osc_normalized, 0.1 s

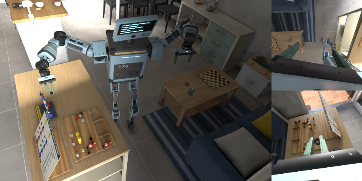R 326 -638 339, 70 18 -69, 25 -97 1, 19. L 334 367 513, 0 0 -100, 0 -100 0, 110. Base. Camera 1423 -359 1403, -67 23 -71, 25 97 8

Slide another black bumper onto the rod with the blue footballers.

[-0.067, -0.118, 0.073, 0.000, 0.000, 0.000, 1.00, 0.000, 0.000, 0.000, 0.000, 0.000, 0.000, -1.00, 0.000, 0.000, 0.000]
